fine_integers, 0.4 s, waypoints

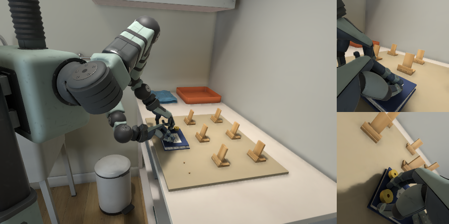R 475 -152 48, 0 0 -100, 55 -83 0, 32, tips 13 17 105, 20 62 106, 5 61 105, -9 34 55. L 398 -243 57, 34 -82 -46, -94 -25 -23, 0, tips 11 -33 104, 18 -40 105, 3 -41 105, -10 -41 101. Base. Camera -233 -599 472, 79 48 -38, 53 -85 4
47522,-15247,4782,30049,9071,-1,3224,1312,1676,10458,1968,6174,10568,514,6148,10523,-880,3353,5509,39764,-24304,5693,17605,-15577,12834,0,1084,-3336,10376,1833,-3986,10470,345,-4114,10489,-955,-4119,10128,0,0,0

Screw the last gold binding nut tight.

47621,-15255,4715,29184,11562,-21,3222,1292,1672,10458,1965,6181,10566,514,6174,10569,-879,3350,5551,39713,-24286,5028,17632,-15654,12730,0,1210,-3667,10320,1913,-4188,10469,363,-3970,10460,-1030,-4280,10227,-7,-3,-2
